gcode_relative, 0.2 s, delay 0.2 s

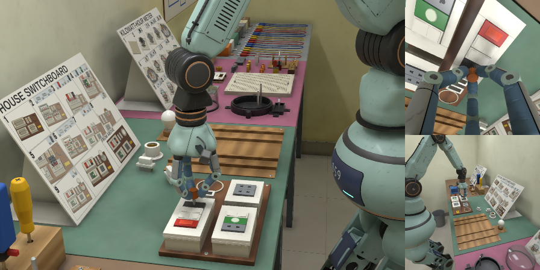R 438 78 85, 1 -1 -100, 90 -43 1, 15, tips 0 -16 147, 14 7 146, -13 8 147. Base. Camera 613 1020 611, -19 -90 -39, -98 22 -3

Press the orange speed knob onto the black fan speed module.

G91 G1 X-0.4 Y0.1 Z-2.3 A0.4 B0.9 C0.0 S0.4
